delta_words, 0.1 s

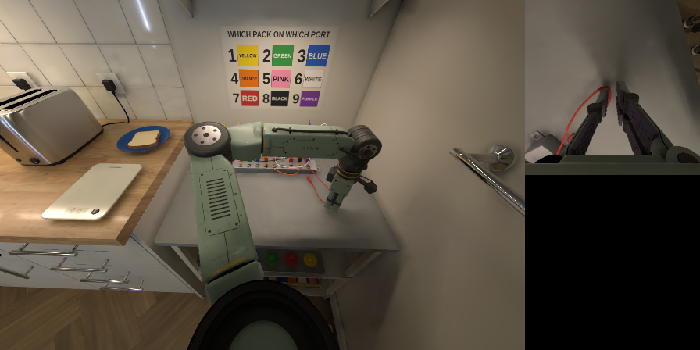R 242 492 361, 0 100 0, -56 0 -83, 13. Base. Head 1 45. Camera 528, 0 70 71, 100 0 0

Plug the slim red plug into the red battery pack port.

R up 20 open 6 E499500
